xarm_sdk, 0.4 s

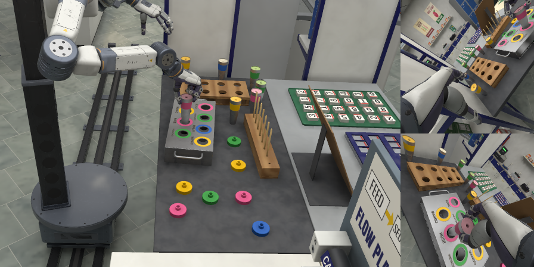R 377 -408 160, 2 0 -100, 97 26 2, 34, tips 15 23 124, 24 72 125, 6 71 125, -10 43 56, -22 42 51. L 370 25 229, 28 -1 -96, -78 58 -23, 96, tips 15 12 123, 21 -106 124, 4 -106 125, -13 -107 122, -28 -104 102. Base. Camera -42 -1690 953, 29 77 -57, 95 -30 7
right.set_servo_cartesian([377.2, -407.8, 160.2, 178.6, 0.1, 105.0])
right.set_gripper_position(301)
right.move_thumb(15.0, 22.6, 124.2)
right.move_index(23.5, 71.8, 125.4)
right.move_middle(5.7, 71.2, 125.3)
right.move_ring(-10.5, 43.2, 55.8)
right.move_little(-22.0, 41.6, 50.9)
left.set_servo_cartesian([369.5, 25.4, 228.8, -166.5, 8.9, -124.6])
left.set_gripper_position(850)
left.move_thumb(15.0, 12.0, 123.1)
left.move_index(21.1, -105.7, 124.2)
left.move_middle(4.0, -106.2, 125.3)
left.move_ring(-12.6, -106.9, 121.5)
left.move_little(-28.2, -104.4, 102.2)
base.move(0.0, 0.0, 0.0)

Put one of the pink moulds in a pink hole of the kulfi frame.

right.set_servo_cartesian([376.9, -407.6, 110.0, 178.3, 0.5, 105.0])
right.set_gripper_position(167)
right.move_thumb(17.0, 44.6, 118.2)
right.move_index(22.4, 59.5, 122.5)
right.move_middle(5.7, 62.2, 121.3)
right.move_ring(-10.7, 43.5, 55.5)
right.move_little(-21.5, 41.6, 50.9)
left.set_servo_cartesian([369.7, 25.3, 229.0, -166.5, 8.8, -124.6])
